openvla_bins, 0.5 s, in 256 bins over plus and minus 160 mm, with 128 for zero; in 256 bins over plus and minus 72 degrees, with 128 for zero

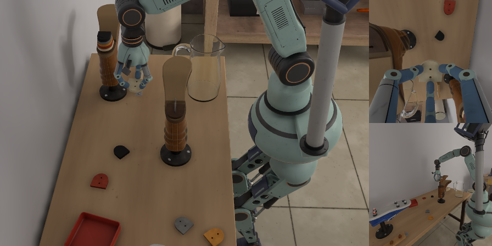R -150 -128 1289, -3 67 74, -79 -47 40, 38, tips 0 -25 146, 24 14 147, -24 14 147. Base. Camera 1144, 1 -67 -74

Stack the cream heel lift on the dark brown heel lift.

203 139 67 128 123 123 41 128 128 128 128 128 128 128 128 128 128 128 128
